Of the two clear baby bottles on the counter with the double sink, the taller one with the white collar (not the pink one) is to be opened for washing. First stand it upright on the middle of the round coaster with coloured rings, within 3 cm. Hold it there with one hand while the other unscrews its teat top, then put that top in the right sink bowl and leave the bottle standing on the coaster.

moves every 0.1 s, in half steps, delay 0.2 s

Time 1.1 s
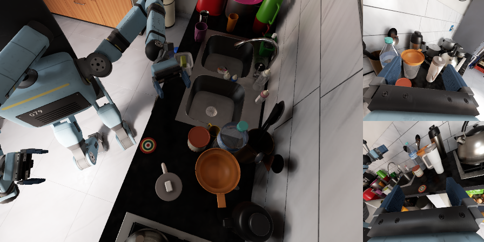C567 R377673277600507498495532405094e280753255 L497639337543507410410496456094e467653476

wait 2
L506496502498500499500
L514490502494498498500e502504501
L522484505490498499500e502506501
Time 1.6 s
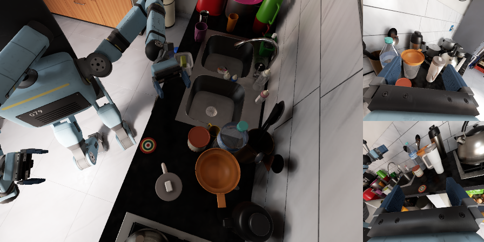C567 R377673277600507498495532405094e280753255 L497639337543507410410496456094e467653476

L529478507488498498500e504510501
L537474510486498498500e504512501
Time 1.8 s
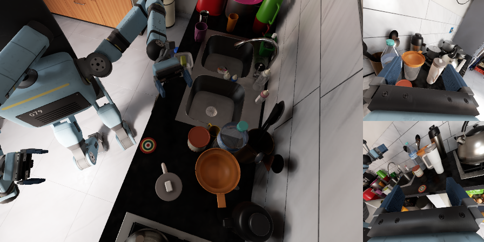C567 R377673277600507498495532405094e280753255 L499637337544504410410495456094e467653476

L544472512484498497500e506516502
L549468516482498496500e508520501
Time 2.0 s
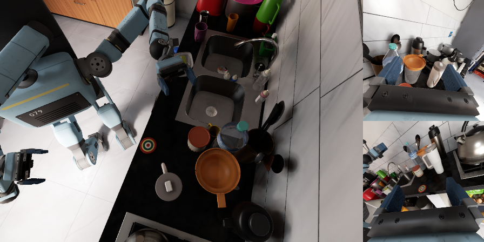C567 R377673277600507498495532405094e280753256 L503634338545499411411494455094e468654476

L555468520480498496500e508520501
L558470523480498496500e508522501
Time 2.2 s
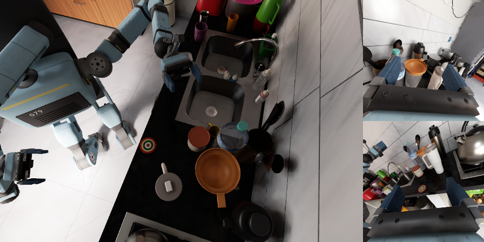C567 R377673277600507498495532405094e281753255 L508631340545493411411492455094e468656477

L563474525481500494500e511526499
L567478526483500493500e511526499
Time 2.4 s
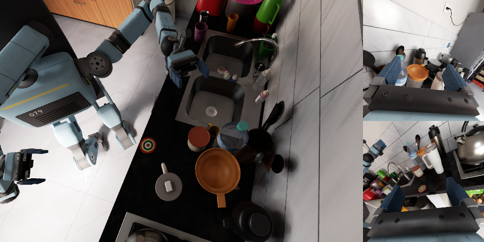C567 R377673277600507498495532405094e280753256 L515628342546485412411490455094e469658477

L569486529487502494500e511526497
L570496529491502495500e511526497
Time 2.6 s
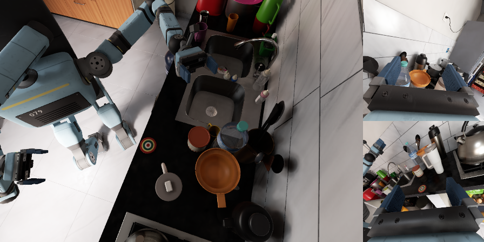C567 R377673277600507498495532405094e280753256 L522625345545478413411490456094e470660477

L572508530495502496500
L575520528501502498500
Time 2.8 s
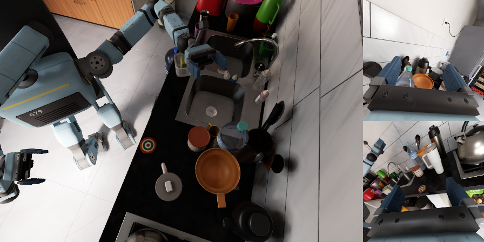C567 R377673277600507498495532405094e280753255 L530624348543473414410490458094e471663476

L579530530506502500500e513526494
L581542530511500504500e513524492
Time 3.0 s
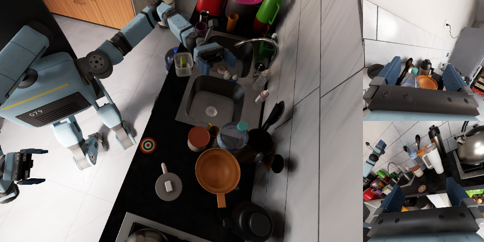C567 R377673277600507498495532405094e280753256 L538625351542472414409490459094e473666476

L583556529517498507500e513524492
L586570532520496509500e514524490
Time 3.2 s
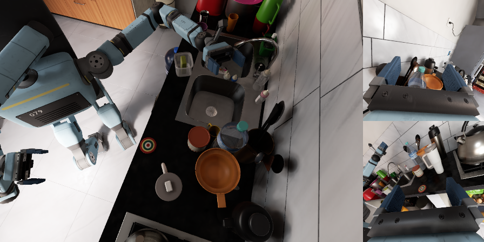C567 R377673277600507498495532405094e280753255 L547629355541475413409491459094e474669475

L589580535523492514500e514520488
L590588540526488517500e512518489
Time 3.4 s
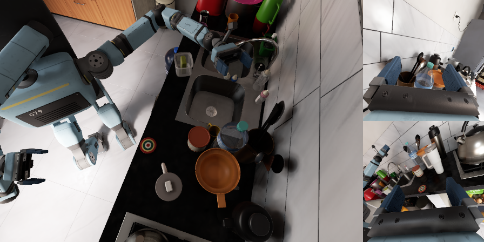C567 R377673277600507498495532405094e280753256 L556636358543482411410491458094e476672474

L586592545527484519500e512518489
L586596551529482522500e515518486
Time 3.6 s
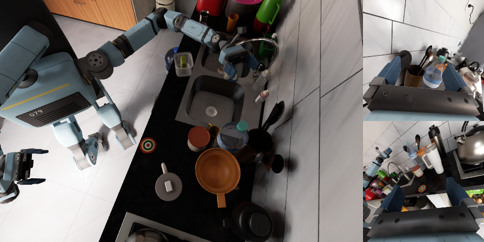C567 R377673277600507498495532405094e280753255 L566645363547493412412490454094e477675473

L585598557530478524500e513516487
L580598564530474524500e513514487
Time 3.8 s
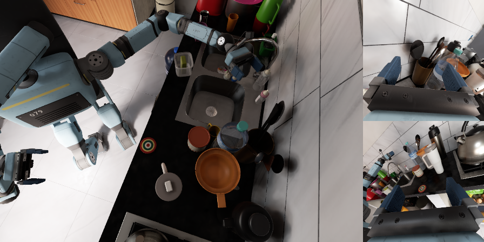C567 R377673277600507498495532405094e281753255 L576656368552506415416489448094e479678472

L575594568528470524500e513514487
L567588572526468523500e513514487
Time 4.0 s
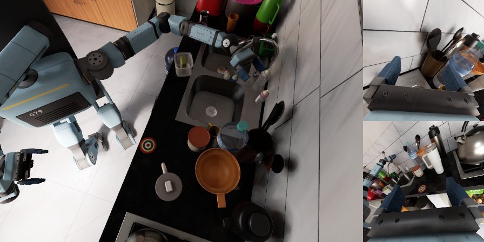C567 R377673277600507498495532405094e281753255 L585667375558521421422487439094e480680470

L560580574526468523500e511510487
L554570574523468520500e510510489
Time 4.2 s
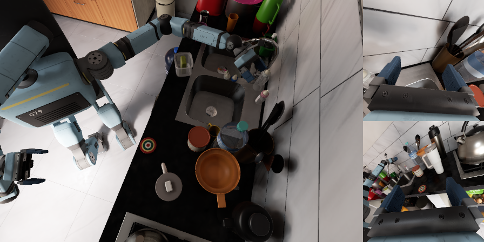C567 R377673277600507498495532405094e280753256 L594677383564534431431487429094e482681469

L545562574522468516500e510508489
L539554569519470512500e509504490
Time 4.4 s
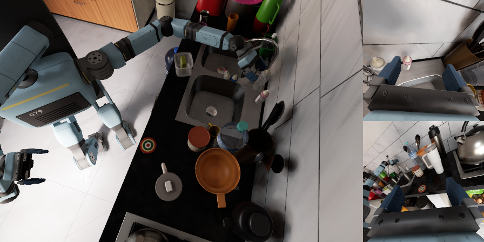C567 R377673277600507498495532405094e280753255 L600686391568546443441488420094e483683467

L532546563517472512500e509508490
L526534555514474509500e509506490
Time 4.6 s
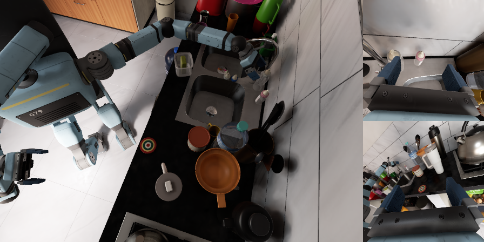C567 R377673277600507498495532405094e281753255 L605693400571554455452492413094e484684466

L519526546510478508500e504502493
L513520538509482505500e503500497
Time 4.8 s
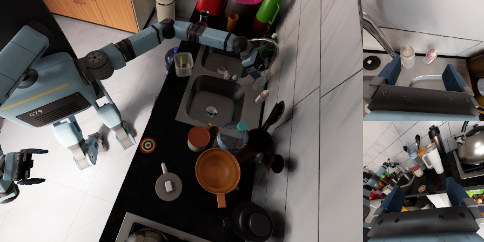C567 R377673277600507498495532405094e281753255 L608698406573560466461495408094e485685465

L508514528508488502500e503502499
L506508515504492501500
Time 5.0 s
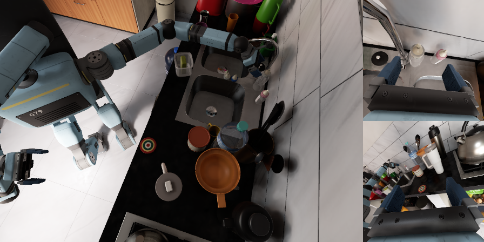C567 R377673277600507498495532405094e281753255 L610701411573563474469498405094e486685464

hold
L500500500
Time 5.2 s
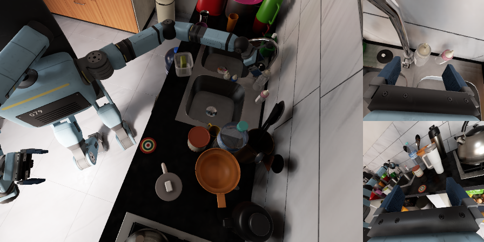C567 R377673277600507498495532405094e281753255 L611702414574564479473500404094e486685464

hold
hold
L500500500500500500464
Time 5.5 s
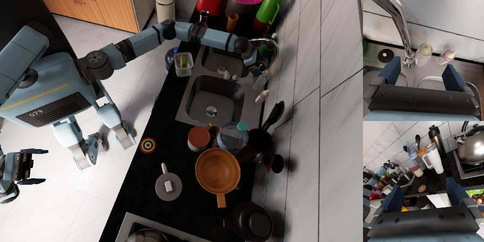C567 R377673277600507498495532405094e281753255 L611702414574564480474500403094e486685463

hold
hold
hold
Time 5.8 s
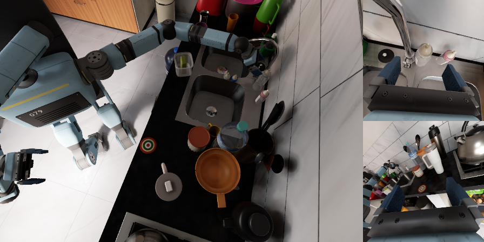C567 R377673277600507498495532405094e281753255 L611702414574564480474500403094e486685463

hold
hold
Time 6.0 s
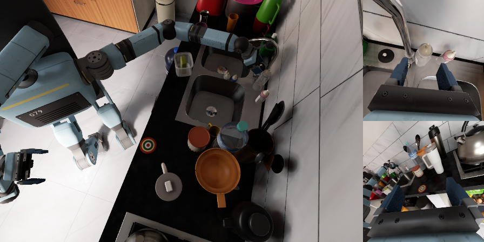C567 R377673277600507498495532405094e281753255 L611702415574564480474500403058e486685463

hold
L513506494
L528512484
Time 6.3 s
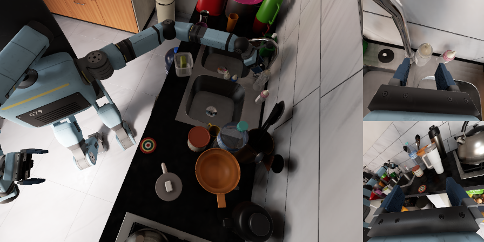C567 R377673277600507498495532405094e281753255 L611702414574564480474500403058e486685463

L540520479
L545522479
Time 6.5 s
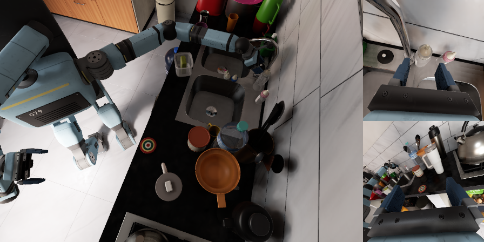C567 R376673277600507498495532405094e280753255 L613703413574564480474500404058e487685462

L541522484
L535520488
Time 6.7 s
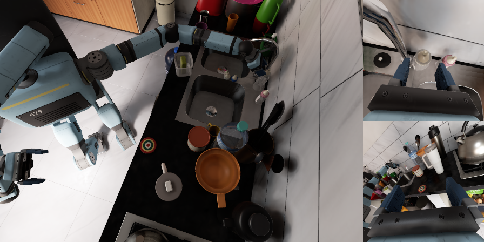C567 R377673277600507498495532405094e281753255 L618705411574564480474500404058e490685458

L530518491
L525514493500500500477
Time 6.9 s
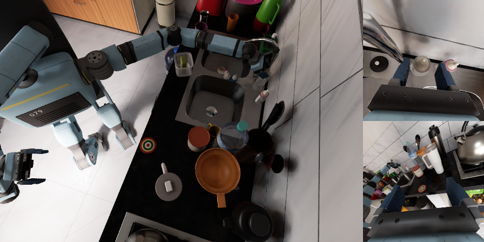C567 R377673277600507498495532405094e281753255 L623708410574564480474500403058e493685452

L515508499
L506502506
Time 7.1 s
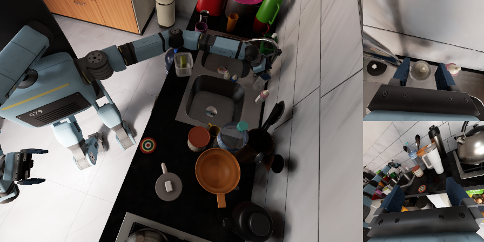C567 R377673277600507498495532405094e281753255 L626710408574564480474500404058e495685448

hold
hold
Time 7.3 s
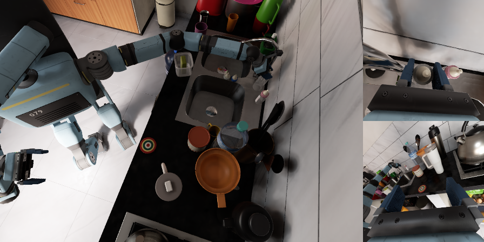C567 R377673277600507498495532405094e281753255 L627710409574564479474500404040e497685445

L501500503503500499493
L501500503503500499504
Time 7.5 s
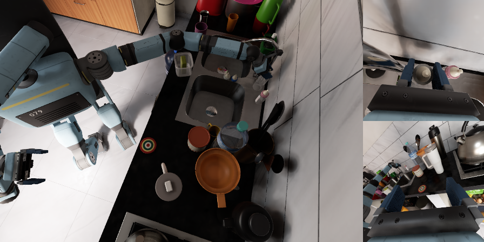C567 R377673277600507498495532405094e280753255 L627710409574564479474499404039e497685445

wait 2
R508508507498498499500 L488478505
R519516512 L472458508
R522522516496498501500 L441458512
